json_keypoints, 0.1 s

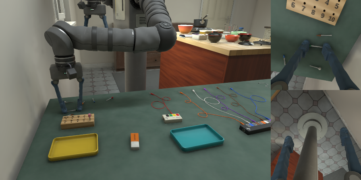R 290 178 211, 0 0 -100, 78 -62 0, 124. L 465 499 15, 0 0 -100, 100 -6 0, 35. Camera 486 1138 336, -36 -85 -39, -92 39 1
{"right": {"points": [290.2, 177.7, 330.6, 234.0, 222.7, 210.6, 346.5, 132.9, 210.5]}, "left": {"points": [465.2, 499.1, 135.2, 492.9, 497.3, 15.3, 438.0, 500.6, 15.2]}}

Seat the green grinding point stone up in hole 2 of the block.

{"right": {"points": [290.3, 177.8, 330.5, 234.0, 222.8, 210.6, 346.5, 133.0, 210.5]}, "left": {"points": [464.3, 499.8, 142.7, 491.5, 498.3, 22.8, 437.5, 501.0, 22.7]}}
